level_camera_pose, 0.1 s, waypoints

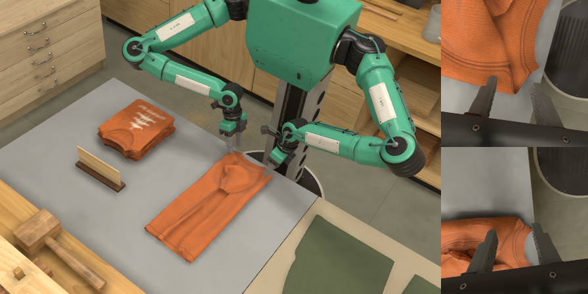R 150 1268 1242, 14 96 -25, 59 12 80, 46. L 276 1268 1138, -26 97 2, 55 13 82, 46. Base. Camera 1304, 6 72 70, 100 -8 0
R538817561514596475559512580046 L569817535474597502555513582046 B500500500

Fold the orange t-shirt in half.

R538820560514596475559512580046 L569820534474597503555513582046
